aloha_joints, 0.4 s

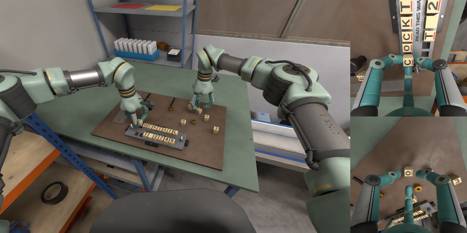R joints 94 20 -98 60 -116 103 4, 633 -160 973, 0 0 -100, -100 -5 0, 38, tips 0 -27 147, 23 14 147, -24 14 147. L joints 95 29 -100 87 -111 96 -144, 548 138 964, -3 -6 -100, -99 -15 3, 18, tips 0 19 147, 18 -11 146, -9 -6 146. Torso joints 388. Base. Head -3 45. Camera 109 -5 1425, 70 -4 -71, -6 -100 0
[1.657, 0.505, -1.746, 1.516, -1.945, 1.680, -2.509, 0.13, 0.000, 0.019, 0.147, 0.018, -0.011, 0.146, -0.009, -0.006, 0.146, 1.635, 0.345, -1.717, 1.040, -2.022, 1.802, 0.072, 0.27, 0.000, -0.027, 0.147, 0.023, 0.014, 0.147, -0.024, 0.014, 0.147, 0.388, 0.000, 0.000, 0.000, -0.060, 0.782]

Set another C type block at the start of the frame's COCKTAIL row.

[1.650, 0.505, -1.747, 1.517, -1.949, 1.672, -2.501, 0.02, 0.000, 0.016, 0.146, 0.015, -0.008, 0.144, -0.008, -0.005, 0.145, 1.636, 0.345, -1.717, 1.041, -2.022, 1.802, 0.073, 0.27, 0.000, -0.027, 0.147, 0.023, 0.013, 0.147, -0.024, 0.014, 0.147, 0.388, 0.000, 0.000, 0.000, -0.059, 0.782]
